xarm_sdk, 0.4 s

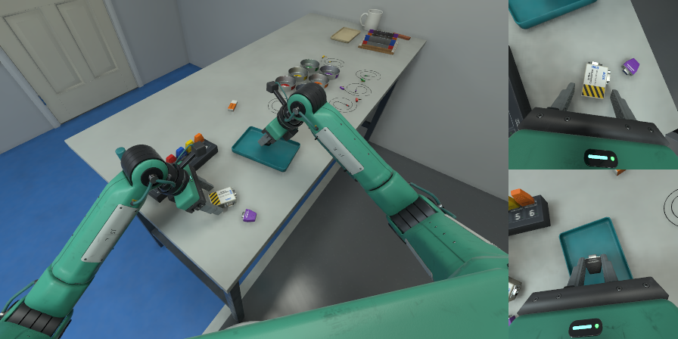R 669 -156 851, 40 35 -85, 66 -75 0, 30. L 495 25 827, 12 -53 -84, -98 -22 0, 70. Camera 131 -15 1352, 64 -12 -76, -19 -98 0
right.set_servo_cartesian([669.4, -156.3, 851.2, 179.9, -32.2, 41.3])
right.set_gripper_position(231)
left.set_servo_cartesian([495.0, 25.5, 826.9, -180.0, -32.7, -77.6])
left.set_gripper_position(542)

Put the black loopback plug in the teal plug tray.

right.set_servo_cartesian([669.3, -156.3, 824.1, 179.9, -32.2, 41.4])
right.set_gripper_position(157)
left.set_servo_cartesian([476.8, 58.0, 896.7, -180.0, -32.7, -77.6])
